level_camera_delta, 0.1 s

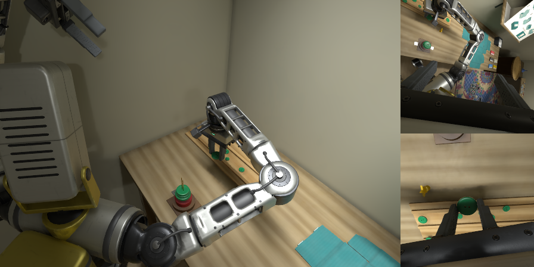R 59 623 631, 1 100 1, -70 0 71, 37. L -203 173 486, 68 70 -19, 42 -59 -69, 110. Base. Camera 754, 0 64 77, 100 0 0

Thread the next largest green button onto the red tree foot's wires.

R466480466499492501494 L500500500 B500500500
